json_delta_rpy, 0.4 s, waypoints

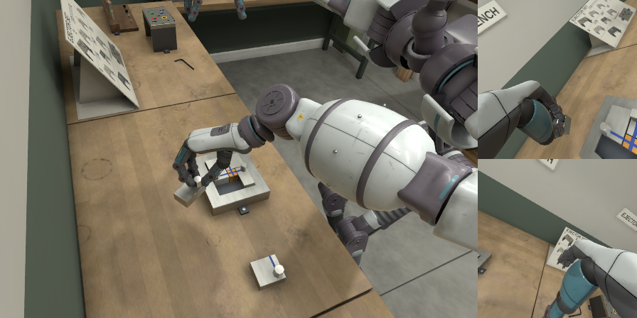R 626 -243 1197, 0 0 -100, 100 0 0, 119, tips 21 -14 152, 30 130 154, 6 130 155. L 724 190 1008, 23 11 -97, -94 29 -19, 7, tips 21 -46 152, 34 -69 154, 9 -77 155. Base. Camera 767 656 1559, -18 -67 -72, -98 19 7

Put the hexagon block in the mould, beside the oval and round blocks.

{"right": {"position": {"x": -0.6, "y": -0.2, "z": 0.5}, "rotation": {"roll": -0.1, "pitch": -0.1, "yaw": 0.0}, "thumb": {"thumb_x": 0.0, "thumb_y": 0.1, "thumb_z": 0.0}}, "left": {"position": {"x": -87.8, "y": -23.3, "z": -8.9}, "rotation": {"roll": -0.6, "pitch": 0.1, "yaw": -28.2}, "grip": 0.00, "thumb": {"thumb_x": 2.0, "thumb_y": -22.0, "thumb_z": -8.0}, "index": {"index_x": -2.2, "index_y": 9.9, "index_z": -4.0}, "middle": {"middle_x": -0.7, "middle_y": 13.0, "middle_z": -6.1}}, "base": {"forward": 0.0, "left": -0.1, "turn_left": 0.0}}
